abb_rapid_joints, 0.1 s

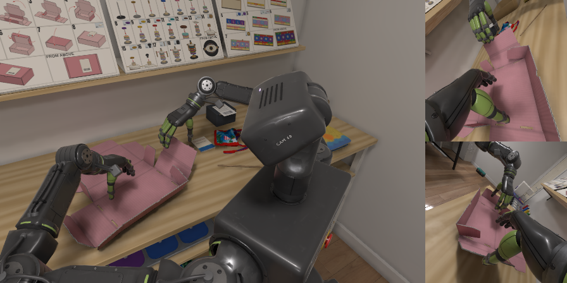R joints 88 56 -75 92 121 -67 -44, 492 -180 912, 4 19 -98, 21 96 19, 90, tips 15 -6 125, 21 99 125, 4 99 125, -13 100 122, -28 100 105. L joints 86 37 -77 91 101 -61 -23, 518 58 865, 3 -7 -100, -29 95 -8, 90, tips 15 5 125, 21 -99 126, 4 -99 126, -12 -100 122, -28 -100 105. Torso joints 262. Base. Camera -79 387 1466, 49 -66 -57, -80 -61 2
T_ROB_R: MoveAbsJ [87.6,55.8,-74.5,92.5,121.2,-67.3,-44.3], vmax, fine, tool0;
T_ROB_R: g_MoveTo 89.6;
T_ROB_R: Set_thumb [14.8,-5.5,124.5];
T_ROB_R: Set_index [21.2,98.9,125.1];
T_ROB_R: Set_middle [4.0,99.3,125.5];
T_ROB_R: Set_ring [-12.5,99.5,121.6];
T_ROB_R: Set_little [-27.7,99.7,104.8];
T_ROB_L: MoveAbsJ [85.5,37.3,-77.5,90.8,101.3,-60.8,-23.1], vmax, fine, tool0;
T_ROB_L: g_MoveTo 89.5;
T_ROB_L: Set_thumb [15.0,5.3,124.9];
T_ROB_L: Set_index [20.7,-99.4,125.7];
T_ROB_L: Set_middle [4.1,-99.0,125.5];
T_ROB_L: Set_ring [-12.3,-99.9,121.6];
T_ROB_L: Set_little [-27.6,-99.8,104.8];
Set_torso [262.0];
Set_base [0.0,0.0,0.0];

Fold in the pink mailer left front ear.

T_ROB_R: MoveAbsJ [89.2,48.0,-76.7,89.7,116.3,-65.8,-38.6], vmax, fine, tool0;
T_ROB_R: Set_thumb [14.9,-5.4,124.5];
T_ROB_R: Set_index [21.1,98.6,125.6];
T_ROB_R: Set_middle [4.1,99.0,125.2];
T_ROB_R: Set_ring [-12.6,99.3,121.6];
T_ROB_R: Set_little [-28.1,99.9,104.8];
T_ROB_L: MoveAbsJ [86.1,46.9,-77.7,104.1,96.0,-57.3,-9.7], vmax, fine, tool0;
T_ROB_L: g_MoveTo 90.2;
T_ROB_L: Set_thumb [14.8,5.8,124.8];
T_ROB_L: Set_middle [3.6,-98.8,125.4];
T_ROB_L: Set_ring [-12.4,-99.4,121.6];
T_ROB_L: Set_little [-27.6,-99.8,105.1];
